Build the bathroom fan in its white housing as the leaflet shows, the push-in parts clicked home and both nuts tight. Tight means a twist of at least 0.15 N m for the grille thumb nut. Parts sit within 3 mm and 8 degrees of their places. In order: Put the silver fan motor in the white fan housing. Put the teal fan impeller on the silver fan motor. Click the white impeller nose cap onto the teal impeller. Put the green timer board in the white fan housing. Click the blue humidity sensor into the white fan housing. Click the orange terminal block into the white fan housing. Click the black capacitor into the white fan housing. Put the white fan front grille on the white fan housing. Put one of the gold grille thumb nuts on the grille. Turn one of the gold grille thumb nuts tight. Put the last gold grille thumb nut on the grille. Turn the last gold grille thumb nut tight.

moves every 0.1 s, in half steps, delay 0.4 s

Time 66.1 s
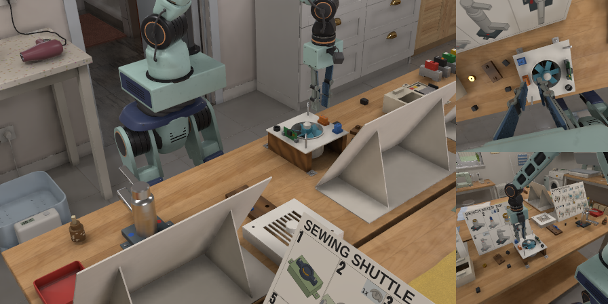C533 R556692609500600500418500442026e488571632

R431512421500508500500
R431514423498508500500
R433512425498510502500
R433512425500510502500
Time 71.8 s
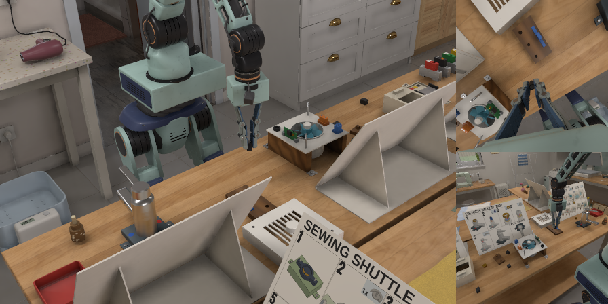C533 R506698573499600499404499473013e469566622

R548500585
R541508574
R533516561
R523522540
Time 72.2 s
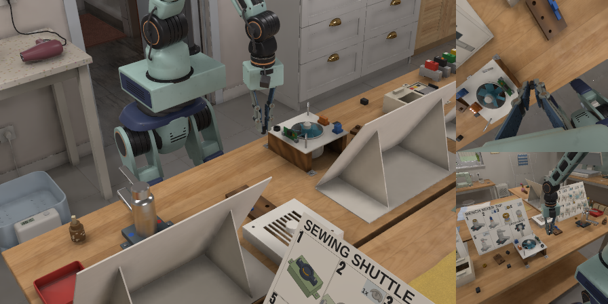C533 R516697592499600499404499473013e470564631

R513524523
R505516509
R500506502
hold
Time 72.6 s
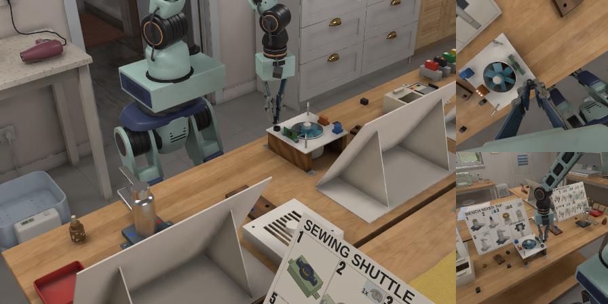C533 R525699607499600500404499473013e473564636

hold
R500502498
R500504498
R502506496
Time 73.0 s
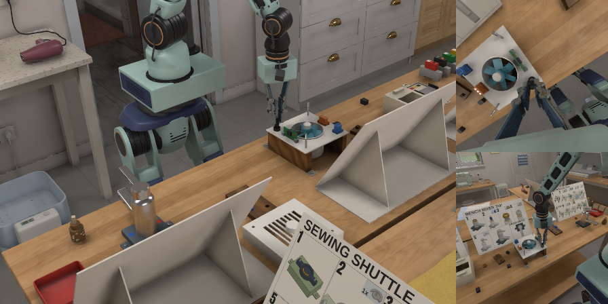C533 R526702609500600500404500473013e476565635

R502508496
R500508498
R500508500
hold
R500502500
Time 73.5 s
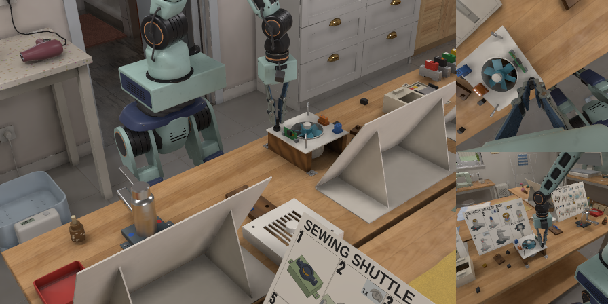C533 R526703609500600500404500473013e477565634

hold
hold
R500504500
R500508500
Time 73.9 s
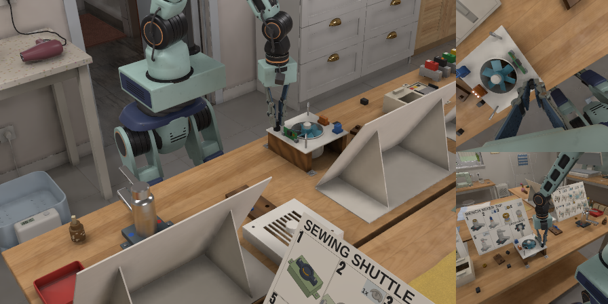C533 R526704608500600500404500473013e478566634

R500516500
R500520500
R500520500
hold
R500508500
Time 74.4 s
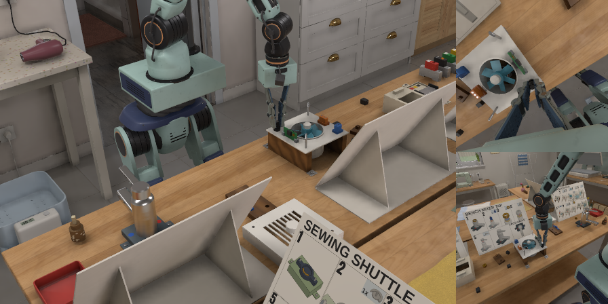C533 R526705608500600500404500473013e478566633

R500500500
R500498500
hold
hold
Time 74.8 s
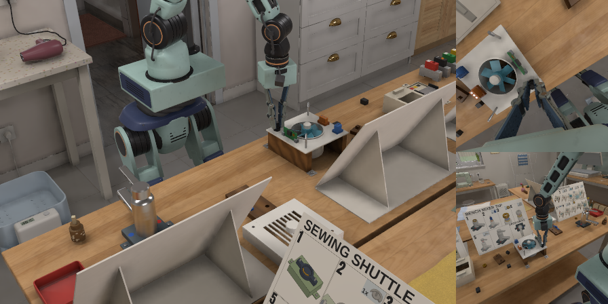C533 R526705608500600500404500473013e479566633

R500498500500500500511
hold
hold
hold
R502488498
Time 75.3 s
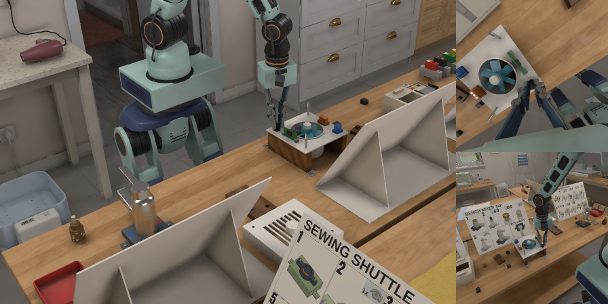C533 R526705608500600500404500473013e478566633

R501468494
R500456484
R499460472500502500500
R501470460500510502520
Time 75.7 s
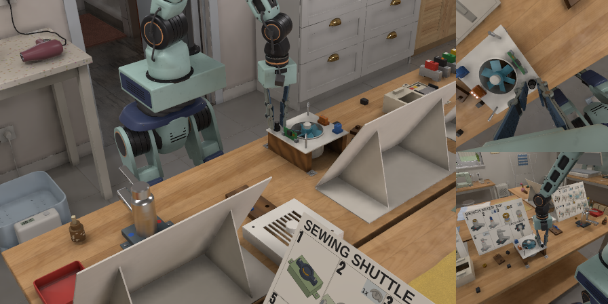C533 R526705608500600500404500473024e478566633

R500480450500520502500
R501490437500528500500
R501500421500532500500
R502506409500534500500
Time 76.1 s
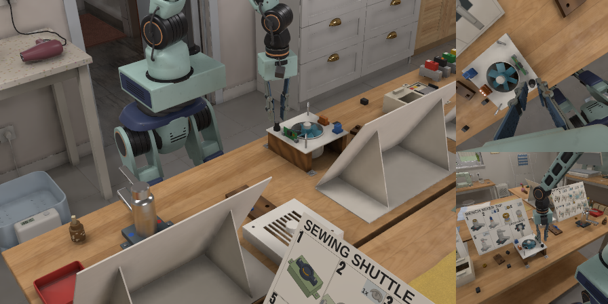C533 R526697605500600500404500473024e473564635

R503510401500534500500
R503510399498534500500
R500510395498536500500
R501510401498534498500
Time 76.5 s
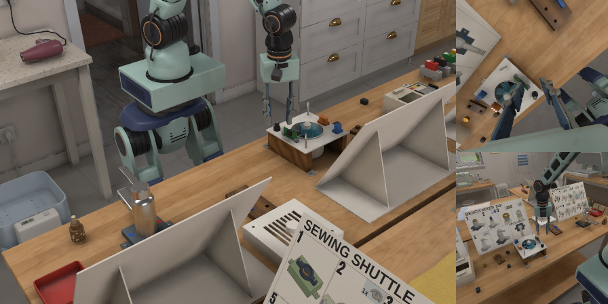C533 R526694594500600500401500489044e475565631

R502510397498536498500
R502512397498534500500
R503512399500534500500
R501510399498536498500
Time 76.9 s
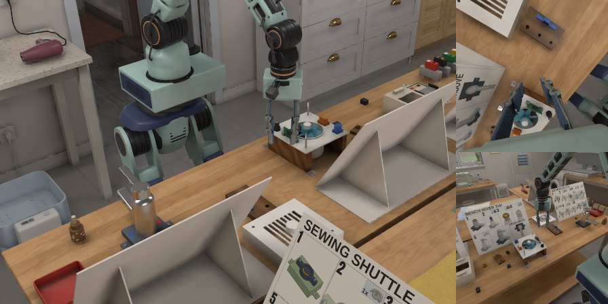C533 R526696569499600501402499519044e481572620

R501510399498536498500
R501512399498534500500
R503512401498534500500
R502512409498534498500
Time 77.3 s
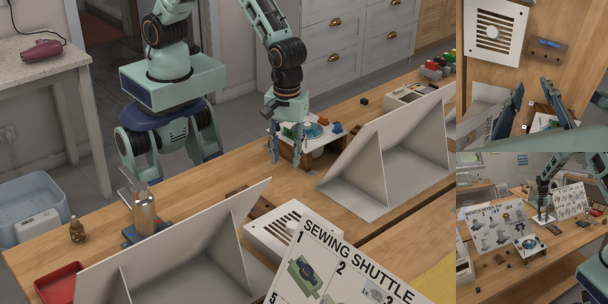C533 R527699547499600501410499544044e487581608

R500514426498532498500
R499516440498526500500
R503518451498516500500
R502522462498508498500
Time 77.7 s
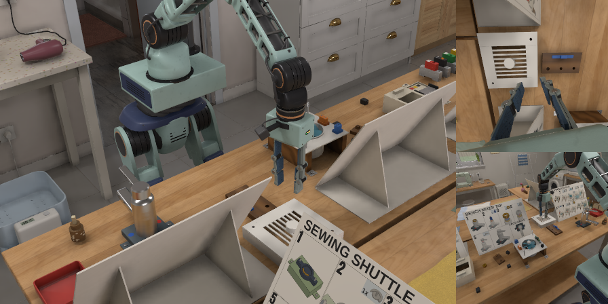C533 R527701525499600501425499566044e491595595

R499528474
R500524486
hold
hold
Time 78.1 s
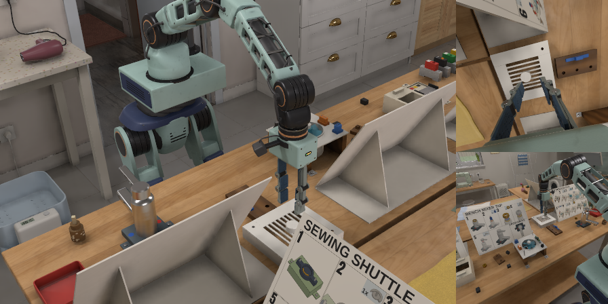C533 R527704511499600501439499579044e492609587

hold
hold
R500518502
R502534502
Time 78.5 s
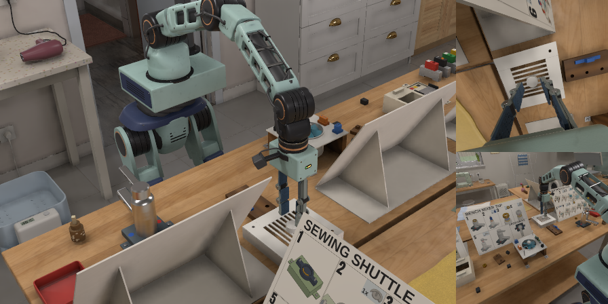C533 R527709507500600501440500580044e492614584

R502538502
R502530500
R500518500
hold
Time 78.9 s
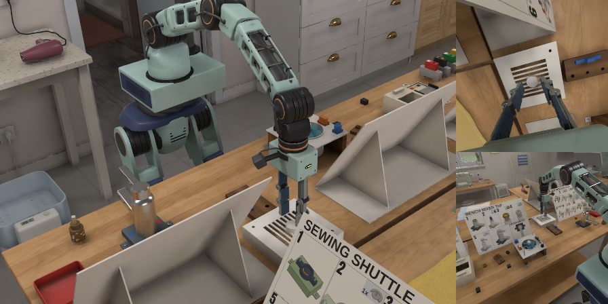C533 R527710507500600500440500580044e492614584

hold
R500498500500500500460
R500500500500500500460
R500500500500500500460
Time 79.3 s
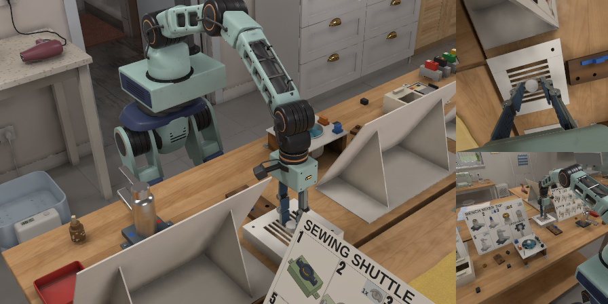C533 R527717508500600500440500580044e493617583

R500500500500500500462
hold
hold
hold
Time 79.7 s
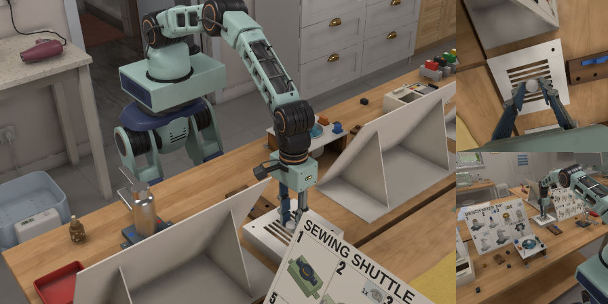C533 R527717508500600500440500580038e493617583

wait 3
R500476500
R500448500
R500420500
R500404500
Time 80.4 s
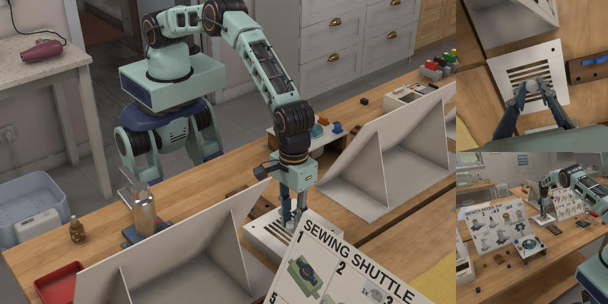C533 R527717508500600500440500580031e493617583

R500394500
R498392500
R500392500
R500394502
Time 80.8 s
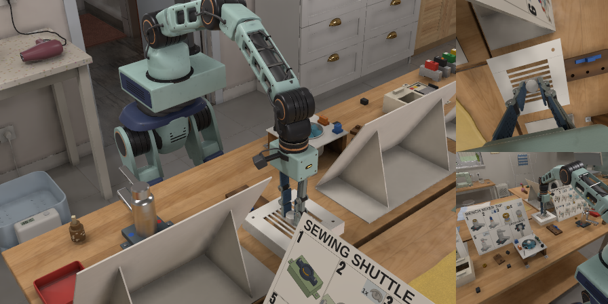C533 R527707508500600500440500580031e492612584

R504404514
R505416526500498502500
R508440533500490500500
R508464537500482500500
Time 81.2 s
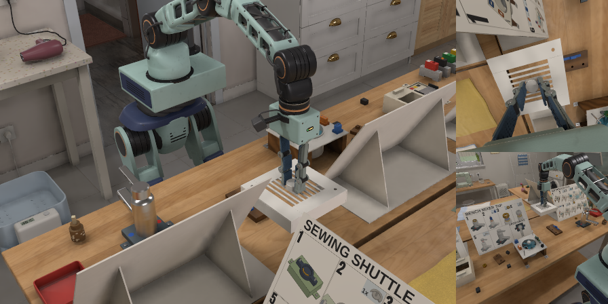C533 R527683507500600500440500580031e489606587

R509480545500474500500
R513486559502466500500
R514494571500462500500
R515504577500462500500
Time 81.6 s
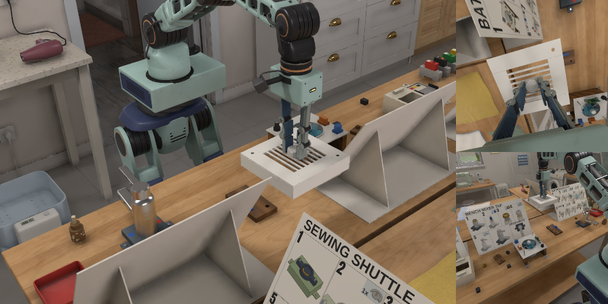C533 R528665512500600500438500578031e488599591

R515508581500464502500
R515508581502464502500
R517510583502462500500
R517510581502464500500
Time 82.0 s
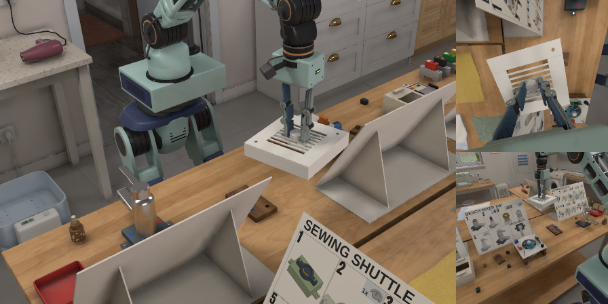C533 R531662524500600500421501561031e487587601

R515508583502464500500
R515508581502464500500
R515508583500462500500
R517510581500462502500
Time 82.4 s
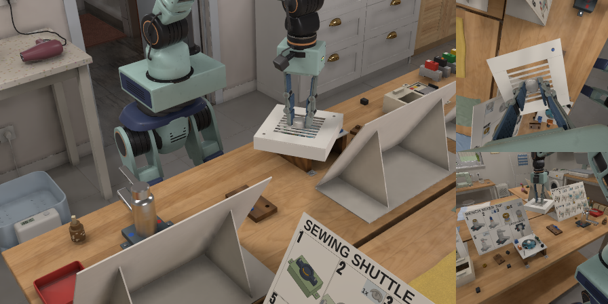C533 R534665542500600500407500536031e484577612

R517510581502464502500
R517510581502464500500
R515508583502464500500
R515508581500464500500
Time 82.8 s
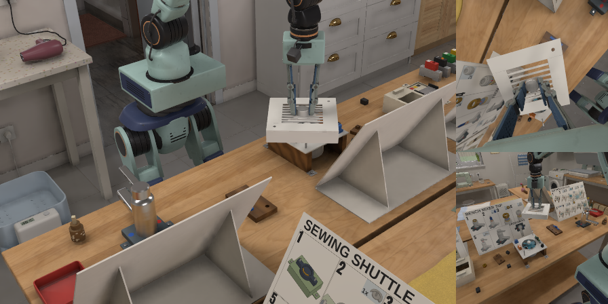C533 R538667560500600500400500509031e481571622

R517510579500462500500
R515512577502464500500
R514514567502464500500
R511520559502466500500
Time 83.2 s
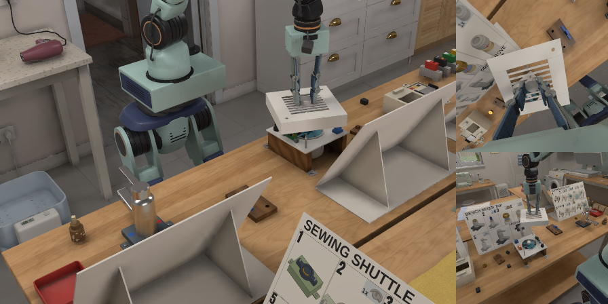C533 R542669578500600500402500481031e478567629

R510522549502472500500
R508526537500482500500
R507542529500492500500
R505558526
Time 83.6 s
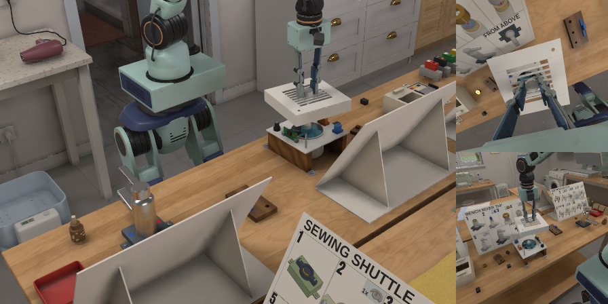C533 R545672594500600500411500454031e476565634

R502562516
R501556506
R498548500
R500536498
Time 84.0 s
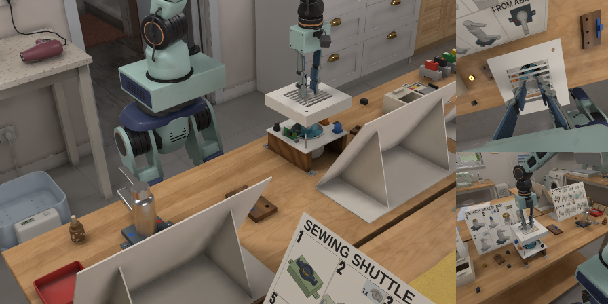C533 R547679603500600500419500442031e478565635

R500520500
hold
hold
hold
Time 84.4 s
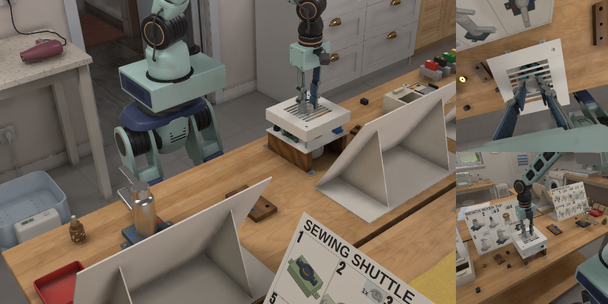C533 R548692605500600500419500442031e484568632

hold
R500502500
R500504500
R500508500
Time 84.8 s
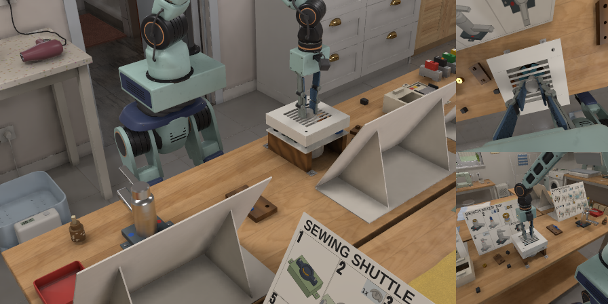C533 R548694605500600500419500442031e485569632

R500508500
R500506500
R498504500
hold
R500498500
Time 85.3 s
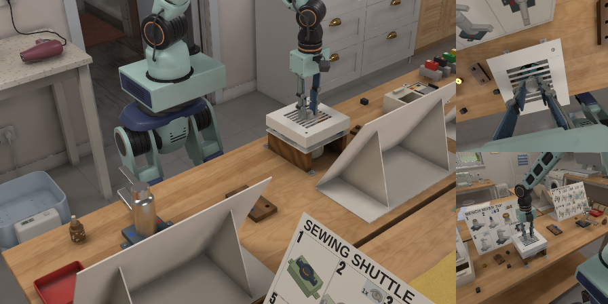C533 R548696605500600500419500442031e485570631

hold
hold
hold
R500506500
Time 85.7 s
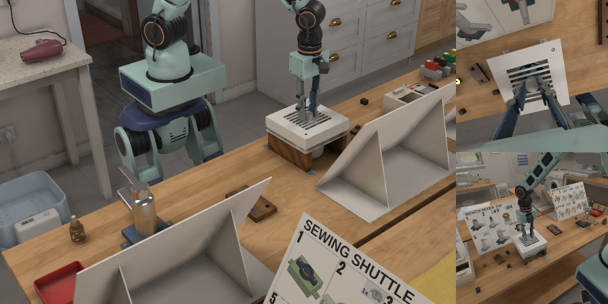C533 R547697605500600500419500442031e486570631

R500512500
R500516500
R500514500
R500510500
hold
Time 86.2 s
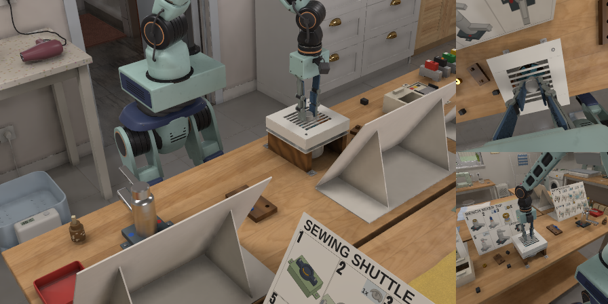C533 R548697605500600500419500442031e486570631

hold
R500500500
hold
hold
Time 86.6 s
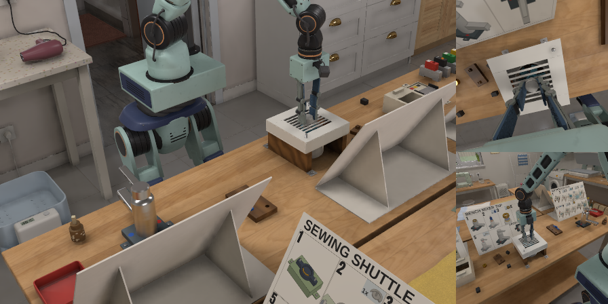C533 R548699605500600500419500442031e488571630

hold
R500500500500500500511
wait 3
R502494502
R506476503
R521462512500498500493
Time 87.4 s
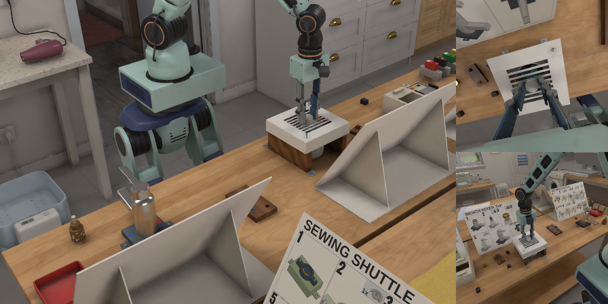C533 R548699605500600500419500442040e487571630

R551464526500492500500
R575476540500488502500
R588492546500486502500
R592502548500486500500
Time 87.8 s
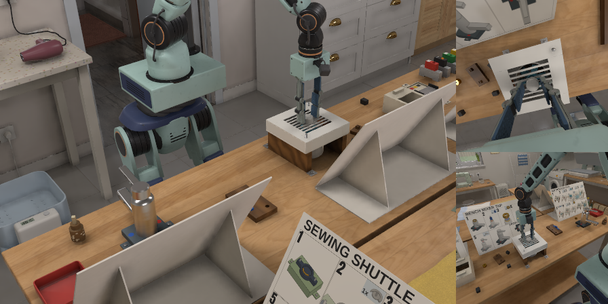C533 R548697605500600500419500442042e487570631

R592508548500486498500
R594510548500486498500
R592510548500486498500
R592510548500486498500
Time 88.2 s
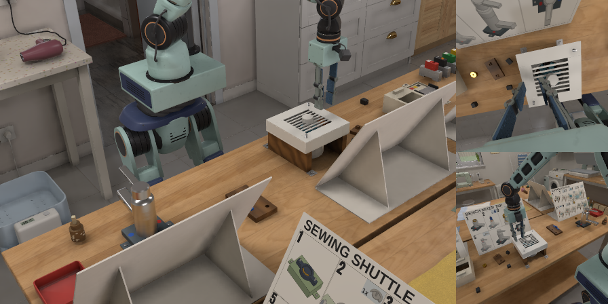C533 R563691613499600500424499435035e493573633

R592510548500486498500
R592516548500484498500
R588526544500484498500
R577538538502486498500
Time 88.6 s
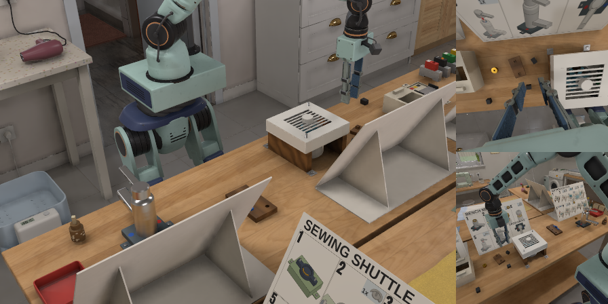C533 R583693623499600500431499428035e507583635

R558552530502490498500
R540562520
R525566511
R515564506
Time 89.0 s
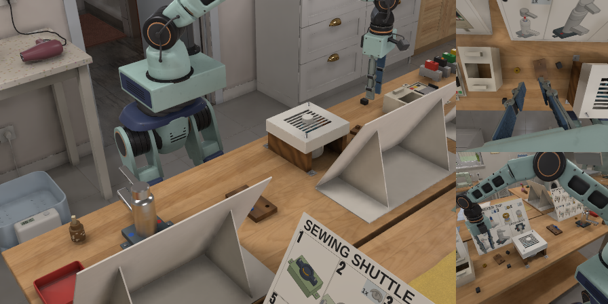C533 R601696632499600500439499421035e521599639

R506552501
R500536500
hold
R500504500
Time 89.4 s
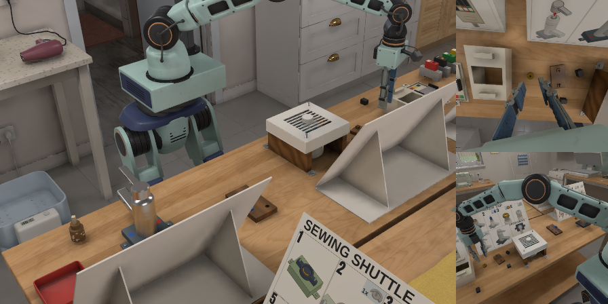C533 R613709638498600500443500418035e529615641

hold
hold
R500516500
R500532500
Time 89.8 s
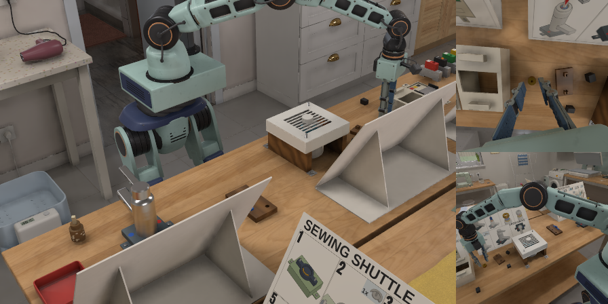C533 R613718639499600500443500418035e531619641

R500538500
R500528500
R498516500
hold
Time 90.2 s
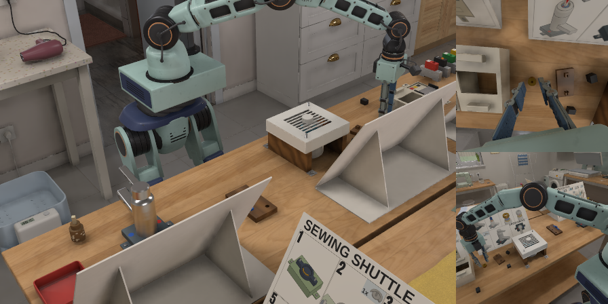C533 R613720639499600500443500418035e531619641

R500500500
R500500500500500500465
hold
hold
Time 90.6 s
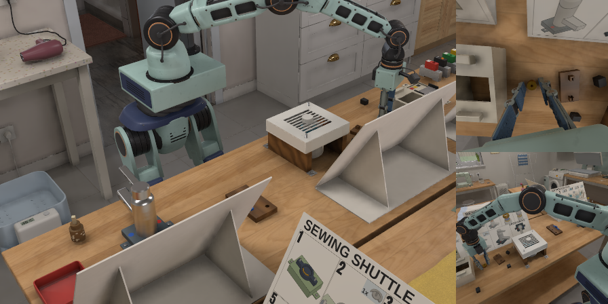C533 R613725639499600500443500418035e532623641

hold
hold
hold
hold
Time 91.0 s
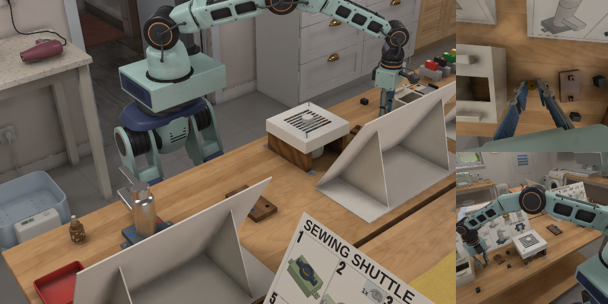C533 R613725639499600500443500418022e532623641

hold
R500476500
R500450500
R492426499
R479420496
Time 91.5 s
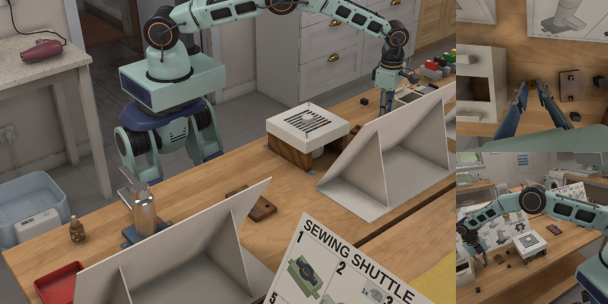C533 R613725639499600500443500418022e532623641

R475430495500496500500
R473454495500490500500
R471468495500482502500
R467472494500472502500
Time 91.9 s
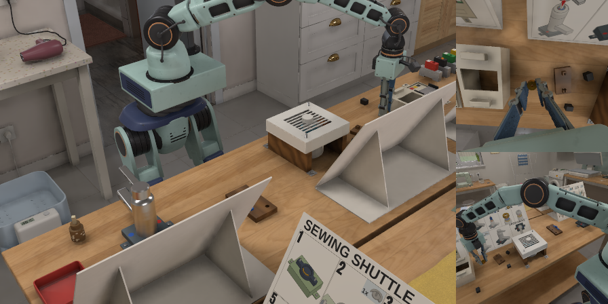C533 R612714639500600500443500418022e530617641

R461474492500466500500
R453476491500464500500
R447480492500464502500
R442484488500464502500
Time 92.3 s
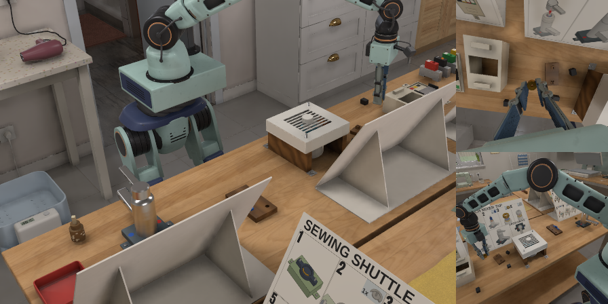C533 R606703637500600500452500412022e524604640

R440486489500464502500
R438486489500464502500
R439486491500464502500
R438486489500464502500
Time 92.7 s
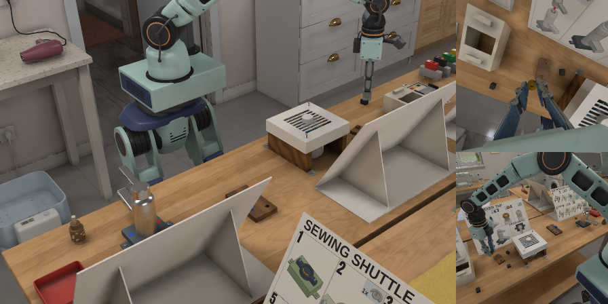C533 R595699635500600500478500402022e516593637

R440486489500464502500
R440488489500464502500
R438488489500462502500
R440488489500464500500
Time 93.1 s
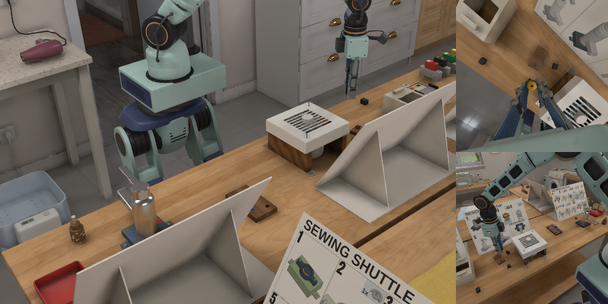C533 R583696633500600500502500400022e506584633

R445490490500464500500
R449492492500464502500
R457494493500466502500
R463498492500468502500
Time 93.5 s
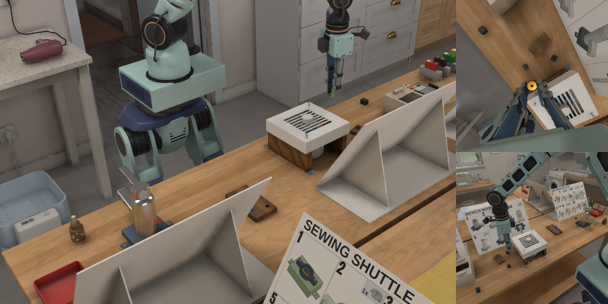C533 R568693631500600500534500406022e496576631

R469500493500478502500
R471506493500488502500
R475516497500494502500
R479522496
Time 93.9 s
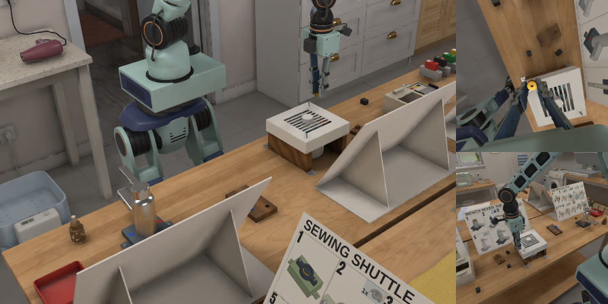C533 R558691629500600500557500418022e487571630

R488516497500500500500
hold
hold
hold
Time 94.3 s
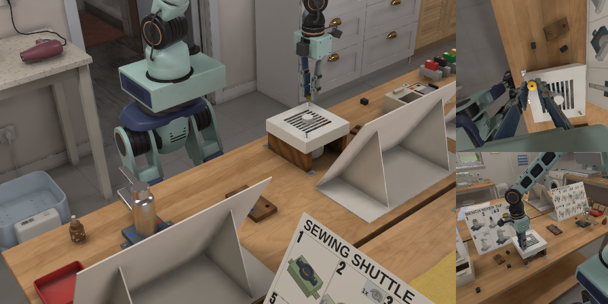C533 R552694628499600500564501424022e484569630

R502502502
hold
R502506502
R502508504
R502510502
